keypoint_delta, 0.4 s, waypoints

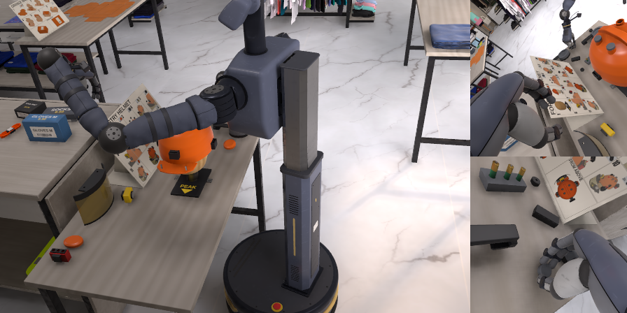R -230 1143 1914, -3 100 -2, -87 -4 -50, 15, tips 15 33 124, 24 62 125, 6 63 125, -10 40 60, -21 40 54. L -554 695 1375, 0 100 3, -31 3 -95, 33, tips 15 -23 124, 23 -71 125, 6 -70 126, -10 -40 66, -22 -39 60. Base. Camera 1163, -5 58 81, 100 9 0

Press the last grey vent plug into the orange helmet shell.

R499464484486499492512500505t501514496i499493498m500493497r500501498l500501497 L500500500t500500500m500500500l500500500 B500500500
